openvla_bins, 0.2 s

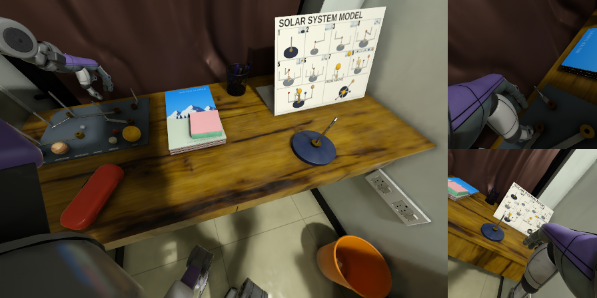R 431 123 179, -2 34 94, -9 -94 34, 96, tips 15 -12 123, 21 106 124, 4 106 125, -13 107 122. L -412 -196 527, 0 58 82, -14 81 -57, 33, tips 15 -23 124, 24 -70 125, 6 -71 125, -10 -41 66. Base. Head 30 55. Camera 418, 0 -57 -82

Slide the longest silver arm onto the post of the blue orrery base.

128 128 128 128 128 128 255 128 128 128 128 128 128 128 128 128 128 128 128 128 128 129 128 155 166 87 128 128 128 128 128 128 128 128 128 128 128 128 128 128 128 128 128
